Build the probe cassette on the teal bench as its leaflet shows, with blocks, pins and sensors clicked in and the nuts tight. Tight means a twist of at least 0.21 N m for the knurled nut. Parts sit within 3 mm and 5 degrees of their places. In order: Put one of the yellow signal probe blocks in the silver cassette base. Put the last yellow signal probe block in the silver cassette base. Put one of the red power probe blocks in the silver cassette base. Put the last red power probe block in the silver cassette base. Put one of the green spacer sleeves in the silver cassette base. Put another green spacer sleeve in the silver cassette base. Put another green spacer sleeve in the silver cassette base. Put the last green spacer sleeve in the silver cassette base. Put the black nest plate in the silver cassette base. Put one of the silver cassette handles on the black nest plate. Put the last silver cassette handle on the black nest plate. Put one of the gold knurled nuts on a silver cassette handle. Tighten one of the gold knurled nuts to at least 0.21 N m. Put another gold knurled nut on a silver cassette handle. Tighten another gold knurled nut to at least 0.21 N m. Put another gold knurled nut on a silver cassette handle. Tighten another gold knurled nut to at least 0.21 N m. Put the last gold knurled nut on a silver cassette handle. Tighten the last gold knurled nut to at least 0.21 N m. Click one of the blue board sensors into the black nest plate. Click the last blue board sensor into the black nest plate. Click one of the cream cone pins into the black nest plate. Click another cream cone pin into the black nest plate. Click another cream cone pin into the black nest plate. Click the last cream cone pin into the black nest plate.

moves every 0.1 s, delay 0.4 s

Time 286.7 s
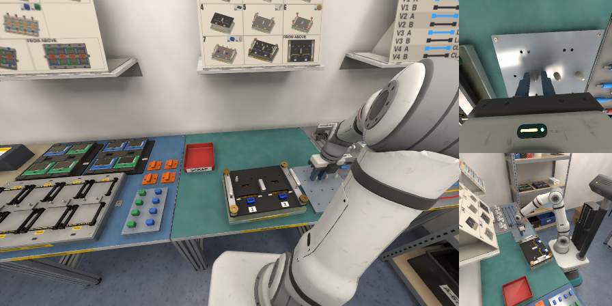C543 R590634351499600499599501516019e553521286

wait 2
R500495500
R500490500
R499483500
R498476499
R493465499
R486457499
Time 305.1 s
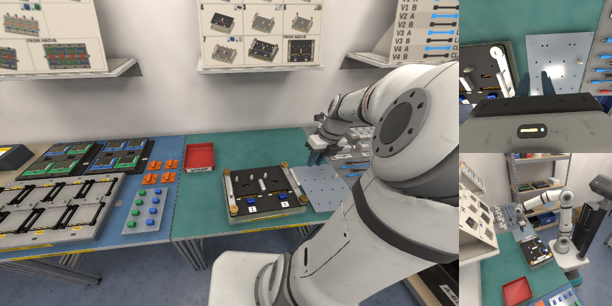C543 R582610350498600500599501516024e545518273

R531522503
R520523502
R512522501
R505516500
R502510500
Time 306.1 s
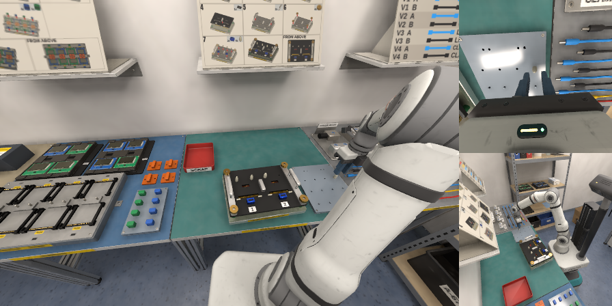C543 R613626353499600500599501517024e562524290

R497509503
R498514502
R499516500
R500513499
R500508500
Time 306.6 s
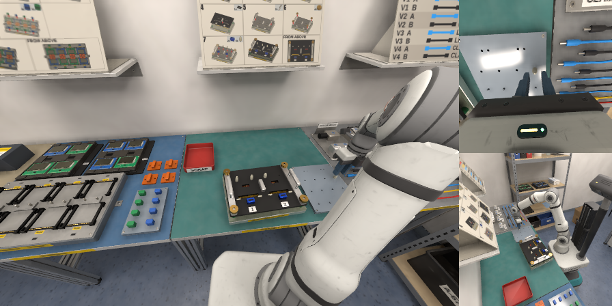C543 R613627354499600500599501516024e563524290

R500503500
hold
R500500500
R500500500500500500476
hold
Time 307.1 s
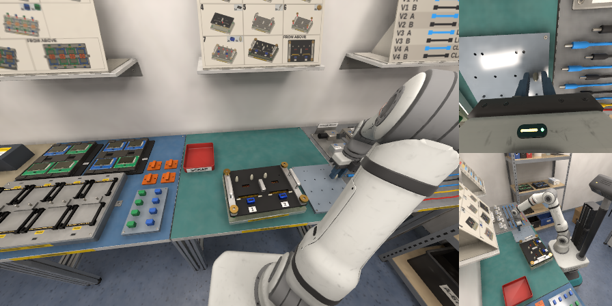C543 R612633354499600500599501517024e564526293

hold
hold
hold
hold
hold
hold
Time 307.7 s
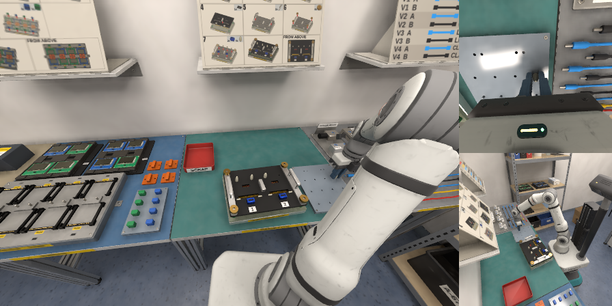C543 R612634354499600500599501517012e564526293

R500495500
R499490500
R498483500
R494477500
R483471499
R472468497
R461470496
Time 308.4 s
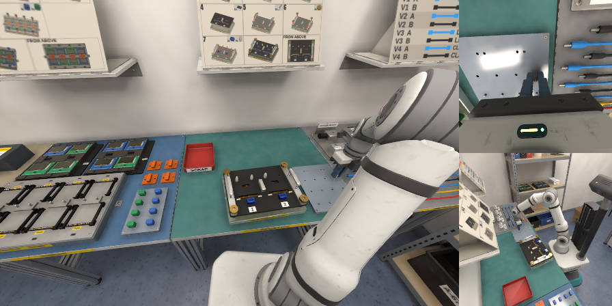C543 R612632354499600500599501516011e564525292

R454475496
R449481496
R447485496
R446488496
R446489495
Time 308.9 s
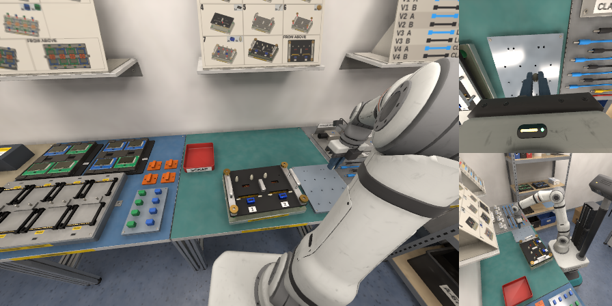C543 R601618353500600500599500516011e554521283

R447489495
R448490496
R452494496
R458499497
R470510498
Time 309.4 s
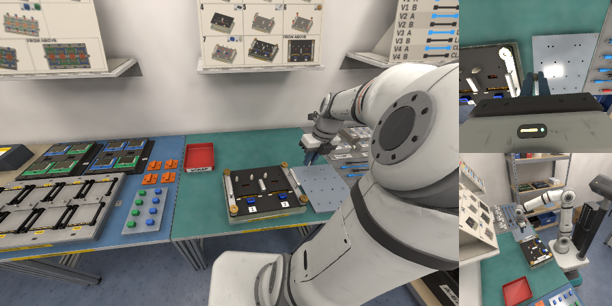C543 R571609350500600500599500517011e543518270

R480521499
R490525500
R497524500
R500518500
R500511500
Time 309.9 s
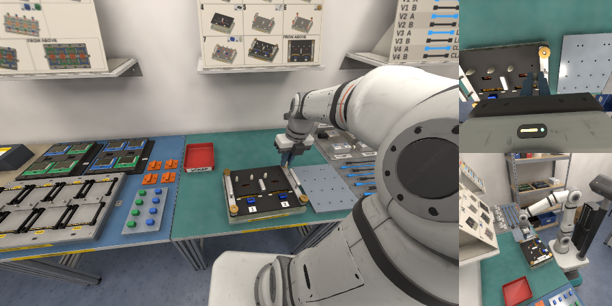C543 R550609348500600500599500517011e539517262

R500505500
hold
hold
hold
R500501500
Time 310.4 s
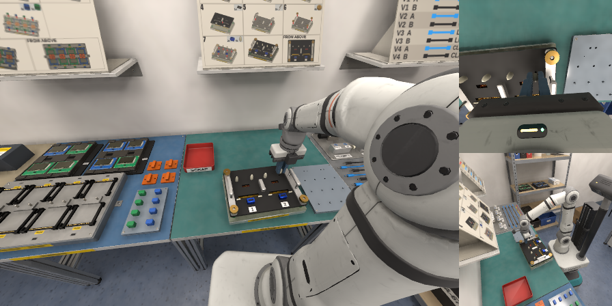C543 R549619348499600499599501516011e540517266

R501503500501500500500
R501505500
R500505500
R500505500
R500505500
R500506500
R500506500
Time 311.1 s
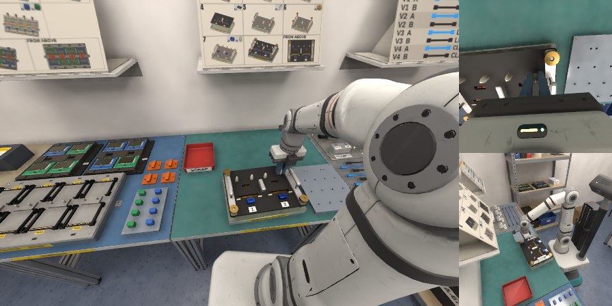C543 R549620348499600500599500517011e540517267

R500506500
R500506500
R500507500
R500507500
R500505500
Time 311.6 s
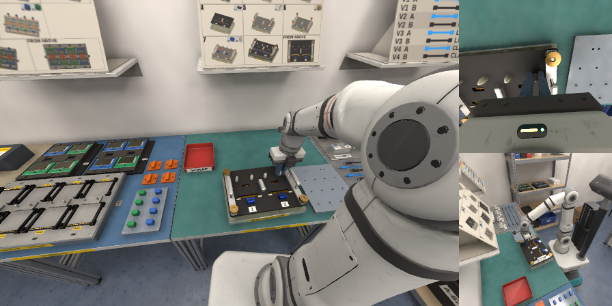C543 R549622348499600501599500516011e540517268

hold
hold
R500503500
R500501500
R500500500
R500498500
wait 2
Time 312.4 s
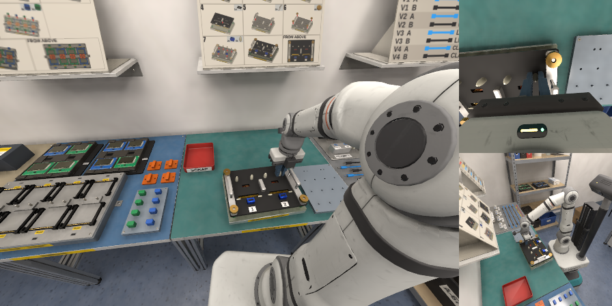C543 R549623348500600501599500517011e540517268

hold
R500500500
hold
hold
hold
R500500500500500500510
R500500500500500500508
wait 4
R500493500
R500485499
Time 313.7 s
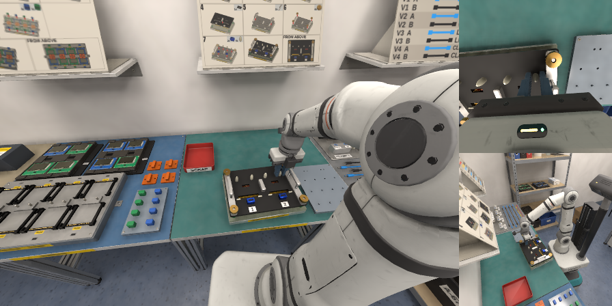C543 R549623348500600500599500516017e540517268

R500475499
R500468500
R500462500
R499459499500500500540
R497461497500500500540
R495466496499500500540
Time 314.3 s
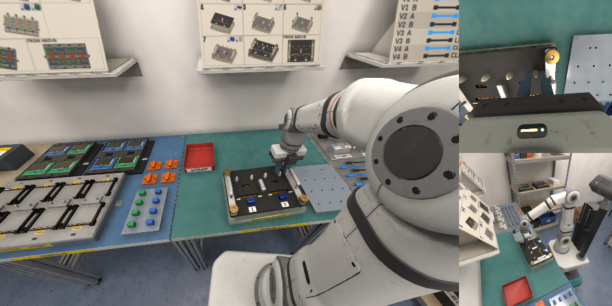C543 R549617347500600500599500517019e540517265

R495473495499500500540
R495479495500500500540
R496485496500500500540
R498491498500500500540
R499496500500500500540
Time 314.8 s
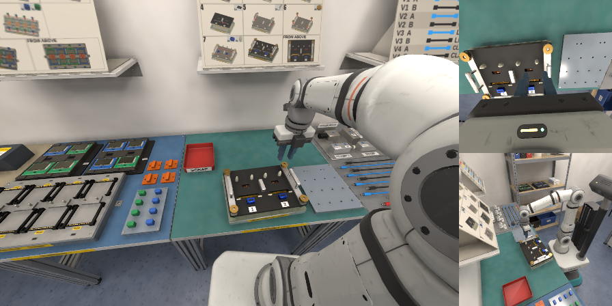C543 R548597346500600500599500516031e539517257

R500499500499500500540
R500500500499500500534
R500500500
hold
hold
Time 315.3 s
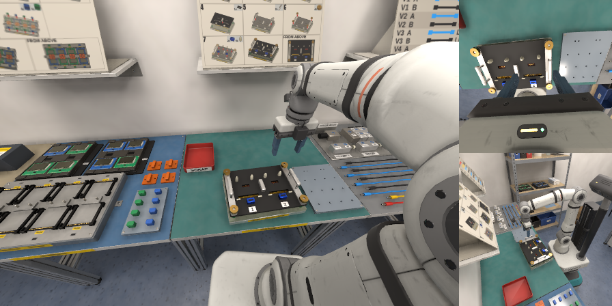C543 R546590345500600500599500517076e538517254

hold
hold
hold
hold
hold
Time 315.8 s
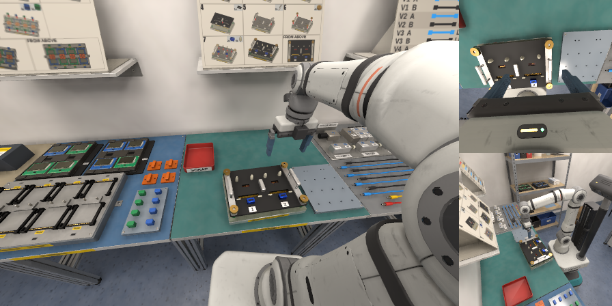C543 R546590345500600500599500516110e539517254

hold
hold
hold
hold
hold
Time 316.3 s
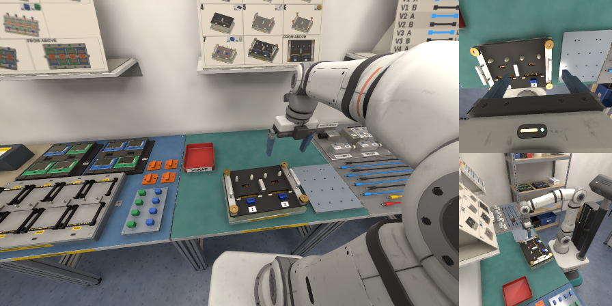C543 R546590345500600500599500516110e539517254

hold
hold
hold
hold
hold
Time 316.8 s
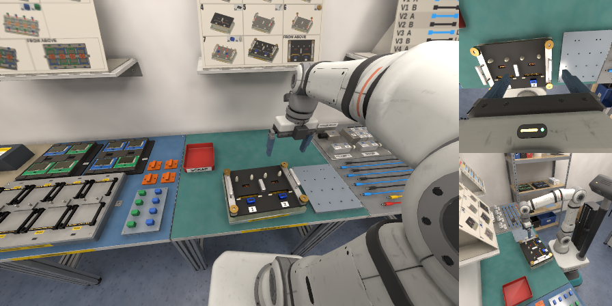C543 R546590345500600500599500516110e539517254

done
